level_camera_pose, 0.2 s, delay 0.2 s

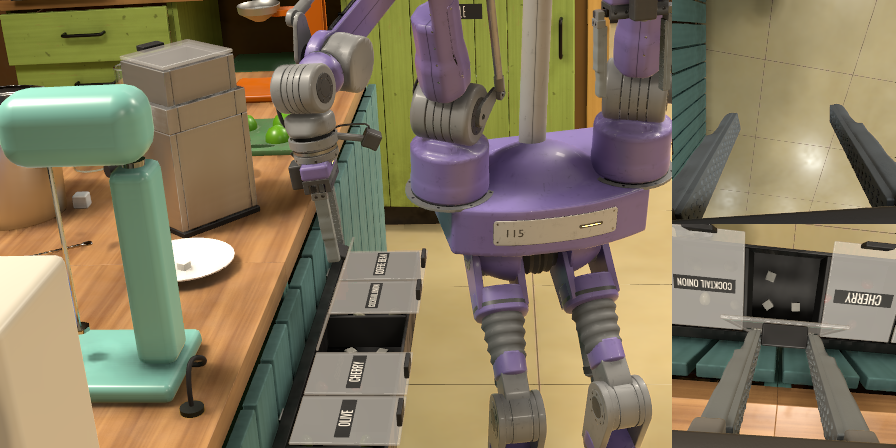R -52 646 1486, 11 99 -1, -13 0 -99, 40. L 380 448 1518, 0 100 0, 99 0 13, 80. Camera 1571, -3 38 92, 100 8 0
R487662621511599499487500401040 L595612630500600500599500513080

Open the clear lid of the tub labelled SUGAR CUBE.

R475661623526596497487500401031 L595612629500600500599500513080
